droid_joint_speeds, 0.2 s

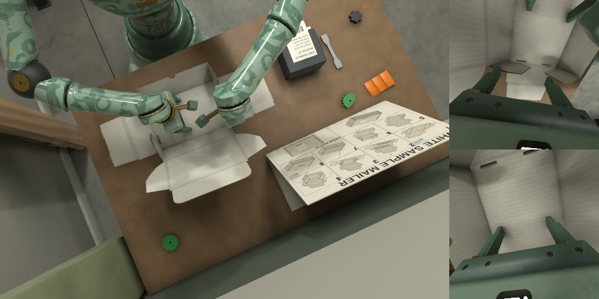R joints 65 19 -84 83 94 -81 -7, 462 -16 17, -1 28 -96, 100 2 0, 86. L joints 80 22 -86 75 117 -108 -2, 504 116 95, -13 0 -99, -99 0 13, 91. Torso joints 392. Base. Camera 696 33 1051, -8 4 -100, 34 94 1

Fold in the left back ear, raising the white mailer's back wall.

[0.08, 0.05, 0.00, 0.15, 0.07, -0.08, 0.12, 0.22, -0.02, 0.18, -0.08, 0.47, 0.09, 0.00, 0.31, 0.18, 0.000, 0.000, 0.000, 0.00]
